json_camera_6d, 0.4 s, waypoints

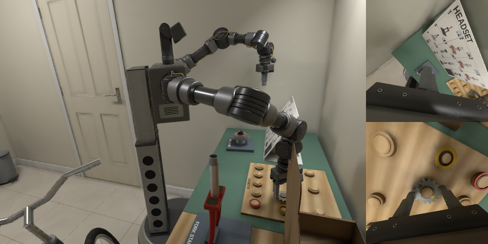R 409 290 866, 8 94 34, -97 16 -20, 67. L 509 -240 1345, 9 94 33, 34 28 -90, 0. Base. Camera 1390, -8 -94 -33
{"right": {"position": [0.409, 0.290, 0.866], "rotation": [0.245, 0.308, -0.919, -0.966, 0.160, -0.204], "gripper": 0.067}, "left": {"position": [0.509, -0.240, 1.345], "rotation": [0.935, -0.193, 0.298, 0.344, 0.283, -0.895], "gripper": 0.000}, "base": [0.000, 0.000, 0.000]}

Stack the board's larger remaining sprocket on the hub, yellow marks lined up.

{"right": {"position": [0.403, 0.216, 0.862], "rotation": [0.282, 0.306, -0.909, -0.956, 0.167, -0.241], "gripper": 0.056}, "left": {"position": [0.509, -0.240, 1.345], "rotation": [0.935, -0.193, 0.298, 0.344, 0.283, -0.895], "gripper": 0.000}, "base": [0.000, 0.000, 0.000]}
